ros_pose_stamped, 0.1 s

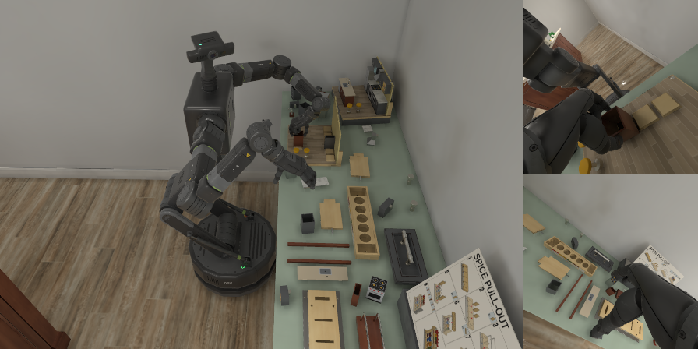R 336 -478 1221, 0 0 -100, 100 0 0, 96, tips 15 -12 123, 21 106 124, 4 106 125, -13 107 122, -28 104 102. L 375 206 877, 1 0 -100, 100 -2 1, 32, tips 14 -14 124, 15 -77 125, 6 -45 62, -10 -43 56, -22 -41 51. Base. Camera 305 -1383 2124, -6 72 -69, 100 5 -3
right_pose: {position: {x: 0.3360, y: -0.4784, z: 1.2213}, orientation: {x: -0.707, y: -0.707, z: -0.002, w: 0.001}}
right_gripper: {position: 0.0960}
right_thumb: {thumb_x: 0.0149, thumb_y: -0.0120, thumb_z: 0.1231}
right_index: {index_x: 0.0211, index_y: 0.1057, index_z: 0.1242}
right_middle: {middle_x: 0.0039, middle_y: 0.1063, middle_z: 0.1253}
right_ring: {ring_x: -0.0125, ring_y: 0.1067, ring_z: 0.1216}
right_little: {little_x: -0.0282, little_y: 0.1044, little_z: 0.1022}
left_pose: {position: {x: 0.3753, y: 0.2059, z: 0.8772}, orientation: {x: 0.713, y: 0.701, z: 0.004, w: 0.002}}
left_gripper: {position: 0.0321}
left_thumb: {thumb_x: 0.0144, thumb_y: -0.0137, thumb_z: 0.1241}
left_index: {index_x: 0.0146, index_y: -0.0771, index_z: 0.1253}
left_middle: {middle_x: 0.0062, middle_y: -0.0447, middle_z: 0.0624}
left_ring: {ring_x: -0.0101, ring_y: -0.0433, ring_z: 0.0557}
left_little: {little_x: -0.0218, little_y: -0.0414, little_z: 0.0511}
base: {forward: 0.0000, left: 0.0000, turn_left: 0.000}

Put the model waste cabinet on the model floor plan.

right_pose: {position: {x: 0.3360, y: -0.4784, z: 1.2215}, orientation: {x: -0.707, y: -0.707, z: -0.002, w: 0.001}}
left_pose: {position: {x: 0.3750, y: 0.2057, z: 0.8807}, orientation: {x: 0.714, y: 0.701, z: 0.004, w: 0.001}}
left_gripper: {position: 0.0349}
left_thumb: {thumb_x: 0.0144, thumb_y: -0.0117, thumb_z: 0.1241}
left_index: {index_x: 0.0146, index_y: -0.0801, index_z: 0.1253}
left_middle: {middle_x: 0.0063, middle_y: -0.0447, middle_z: 0.0623}
left_ring: {ring_x: -0.0102, ring_y: -0.0436, ring_z: 0.0555}
left_little: {little_x: -0.0212, little_y: -0.0406, little_z: 0.0513}
